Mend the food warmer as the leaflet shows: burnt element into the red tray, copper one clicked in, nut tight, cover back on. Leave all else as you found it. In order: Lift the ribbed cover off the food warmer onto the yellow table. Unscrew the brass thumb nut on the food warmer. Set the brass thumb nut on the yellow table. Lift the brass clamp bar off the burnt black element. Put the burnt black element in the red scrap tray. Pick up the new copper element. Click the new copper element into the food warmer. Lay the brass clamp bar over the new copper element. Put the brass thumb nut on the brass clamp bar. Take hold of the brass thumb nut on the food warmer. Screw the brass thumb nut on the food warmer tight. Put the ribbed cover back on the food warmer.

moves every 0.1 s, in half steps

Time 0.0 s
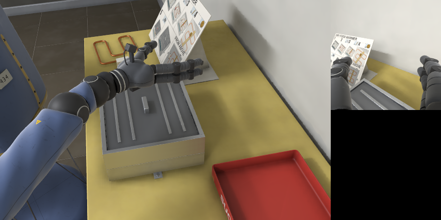C540 R496626457573507568568500426152t500408677i515590678m485590678e387638302

R497498503t500501500i500499500m500499500
R494498500501502510500t500509500i500491500m500491500
R490500498505502526500t500512500i500488500m500488500
R486500497506504538500t500511499i500489499m500489499
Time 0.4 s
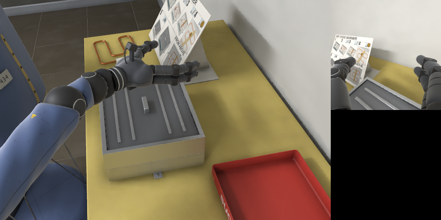C540 R495627457573514567566511426138t500419677i515579679m485579679e387636302

R483502494508506545500t500508499i500490499m500490499
R482502493508510548500t500506500i500489500m500489500
R482502493507512551500t500506500i500488500m500488500
R483502494506516550500t500506500i500488500m500488500e522444512
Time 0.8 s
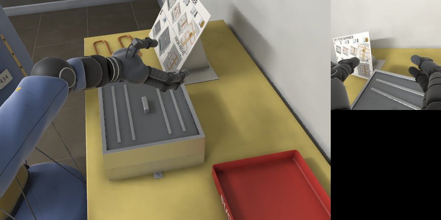C540 R491629454569535564552538424116t500427677i515565678m485565678e391626303

R483502494505518548500t500507500i500488500m500488500e525442515
R482500495505518548500t500508500i500488500m500488500e529448519
R483502494505520548500t500509500i500488500m500488500e532448525
R483502494503522547500t500509500i500488500m500488500
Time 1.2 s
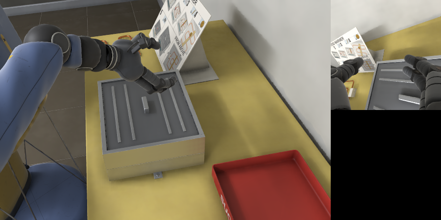C540 R488631452562554557523556421091t500437677i515551678m485551678e397615307

R485502495502524545500t500509500i500488500m500488500
R483502497501526544500t500510500i500488500m500488500
R483504497499528542500t500510500i500488500m500488500
R483504497499530542500t500511500i500488500m500488500e526438530
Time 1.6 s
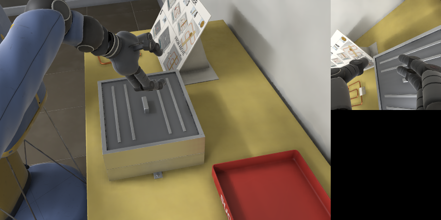C540 R484632450551572547488561421064t500449677i515536678m485536678e405604314

R483504497498530541500t500512500i500489500m500489500e513416534
R483502497495532541500t500512500i500495500m500495500e505402534
R485502495495534538500t500512500i500497500m500497500e502406537
R485502495494536537500t500512500e499406540
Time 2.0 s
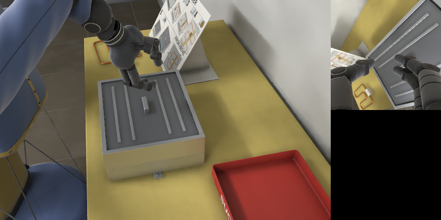C540 R481634448538586535452551428042t500464677i515529678m485529678e407584321

R483504494492536535500t500508498i500492498m500492498e498408544
R483504497491536534500t500503500i500499500m500499500e498410547
R483504497491538534500t500507498i500495499m500495499e496410554
R485504495488540531500t500515495i500491497m500491497e495410558
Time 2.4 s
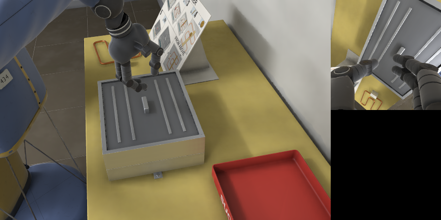C540 R477636447523595521423531445028t500473675i515524677m485524677e406564332

R483504494487540529500t500500501i500503501m500503501e495412564
R485504495485540528500e494412569
R485506495484540527500t500492503i500507502m500507502e496414576
R486504497483538522500e497424575
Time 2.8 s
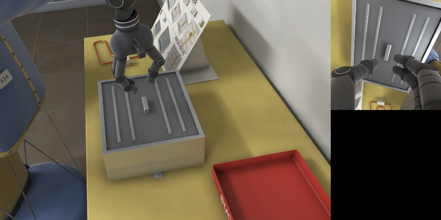C540 R473638445506600507405508469033t500472677i515527678m485527678e405544347

R489502497486532517500e496438568
R490502498488520511500e498460547
Re500484520
R497498500499502501500
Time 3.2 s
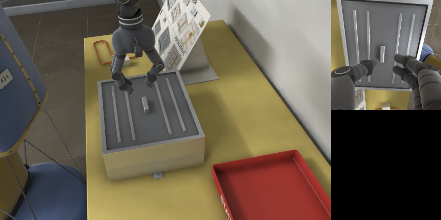C540 R472638444500600500402500481034t500471677i515527678m485527678e404535358

hold
hold
R499498504
hold
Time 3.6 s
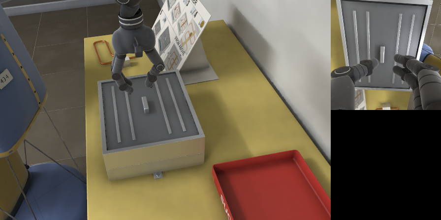C540 R472638444500600500402500481034t500471677i515527678m485527678e405535358

R497496506
R497496506
hold
hold
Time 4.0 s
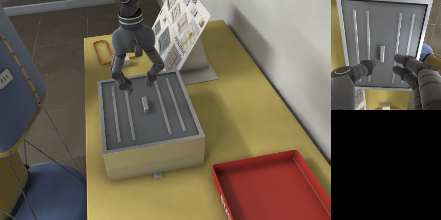C540 R472638444500600500402500481034t500471677i515527678m485527678e405535358

R504516504
R510534504
R514546503
R513548504
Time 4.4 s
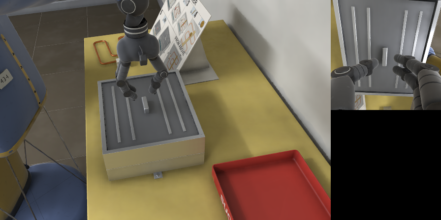C540 R475646444500600500402499481034t500471677i515527678m485527678e409538358

R507544504e520520495
R501534501
R497528503
R497524503
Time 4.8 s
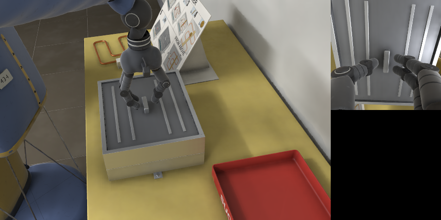C540 R475654445500600500402500481034t500471677i515527678m485527678e413542358

R499514501
hold
hold
Rt500504500i500496500m500496500
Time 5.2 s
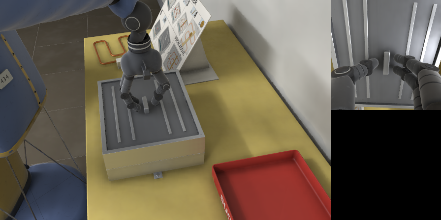C540 R475656445500600500402500481034t500471677i515527678m485527678e414543358

Rt500505500i500495500m500495500
Rt500505500i500495500m500495500
Rt500505500i500495500m500495500
Rt500505500i500495500m500495500
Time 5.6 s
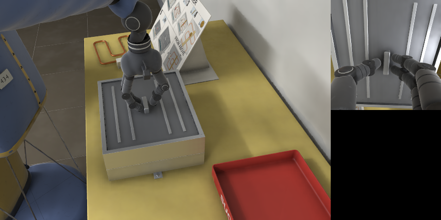C540 R475656445500600500402500481021t500478677i515521678m485521678e414543357

Rt500505500i500495500m500495500
Rt500505500i500495500m500495500
Rt500505500i500495500m500495500
Rt500505500i500500499m500500499
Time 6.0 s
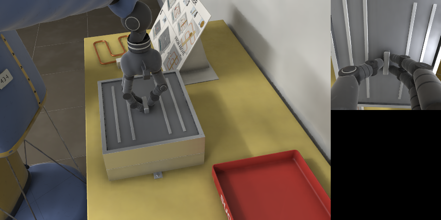C540 R475656444500600500402500481011t500484677i515517679m485517679e414543357

Rt500501499i500498499m500498499
Rt500513494i500488495m500488495
Rt500525487i500478491m500478491
Rt500533481i500471487m500471487
Rt500532481
hold
Ri500473487
hold
R500494503
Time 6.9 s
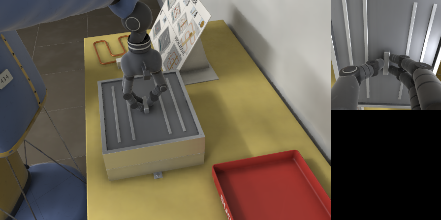C540 R475656444499600500402499481007t500486676i515515678m485516678e414543358

R500480503
R499464504
R501442504
R514428506e480472514
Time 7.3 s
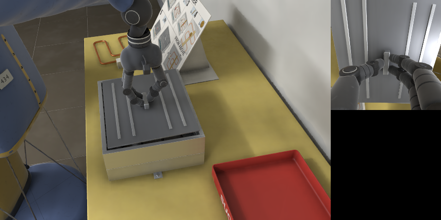C540 R476650445500600500402500481007t500486676i515515678m485516678e412540358

R548444512e506478533
R583474520e539492552
R604492525e554504562
R604494525e553506563
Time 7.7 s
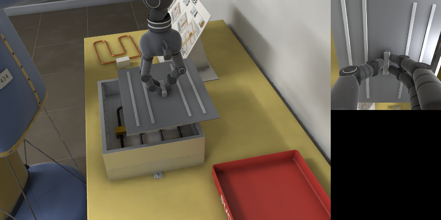C540 R492643448499600500402499481007t500486676i515515678m485516678e418538369

R600492523e550508563
R599490522e551510567
R601494522e552514572
R603494523e552516577
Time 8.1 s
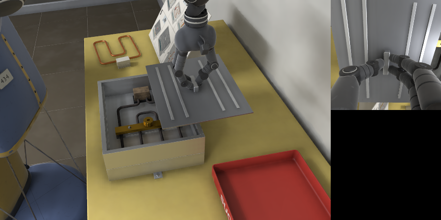C540 R515643452499600500402499481007t500486676i515515678m485516678e429539384

R600494523e552520580
R603494523e554524584
R599508522e555534583
R592524520e555544577
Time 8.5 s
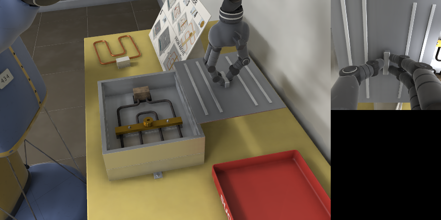C540 R537644456499600500402499481007t500486675i515516678m485516678e440544403

R568554515e553554549
R542578509e546558516
R518592505e538558491
R504590501e531554481
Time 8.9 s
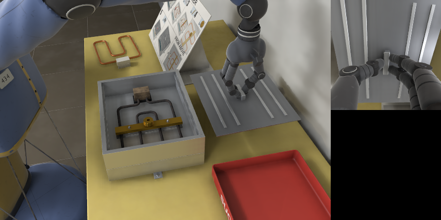C540 R548661458499600500402499481007t500486675i515516678m485516678e450555408

R497572503e524546482
R496546501e517532489
R497518503e510518496
Re506510500
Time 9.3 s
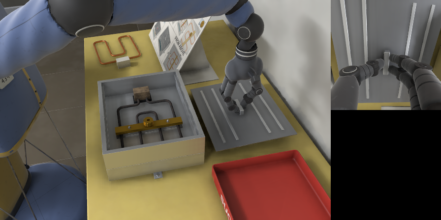C540 R548674458500600500402500481007t500486675i515516678m485516678e453562405

hold
hold
hold
hold
R497492500
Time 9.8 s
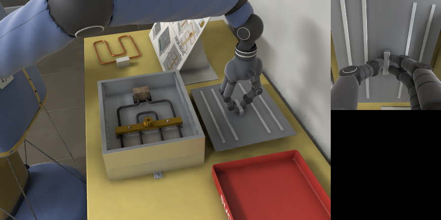C540 R548674458500600500402500481007t500486675i515516678m485516678e453562405

R497492497
hold
hold
hold
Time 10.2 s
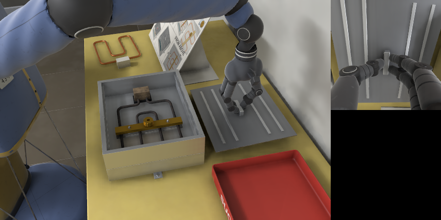C540 R548674458500600500402500481007t500486675i515516678m485516678e453562404

R500510506500500506500
R498528507500500511500
R498532507
R500520503t500531482m500472486
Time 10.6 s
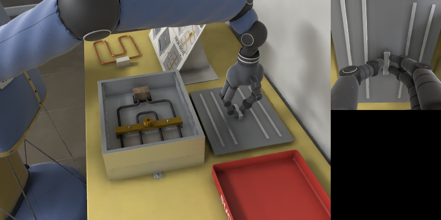C540 R548680459495600500402495481007t500486675i515516678m485516678e456566408

R497506500
hold
hold
hold
